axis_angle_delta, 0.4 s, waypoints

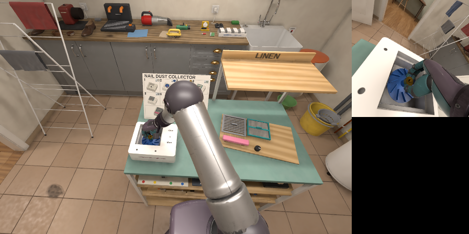R 524 329 60, 0 1 -100, 25 97 1, 19, tips 15 29 124, 24 62 125, 6 63 125, -10 41 59, -21 40 53. Base. Camera 19 158 847, 64 3 -76, 4 -100 0

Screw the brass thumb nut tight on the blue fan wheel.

position: 0.0 -0.1 0.0; rotation: -0.04 -0.01 -1.00 11.2; gripper: 2.7; thumb: 0.0 -0.5 0.0; index: 0.0 0.5 0.0; middle: 0.1 0.4 0.1; ring: 0.0 -0.1 0.2; little: 0.0 0.0 0.1
base: 0.0 0.0 0.0
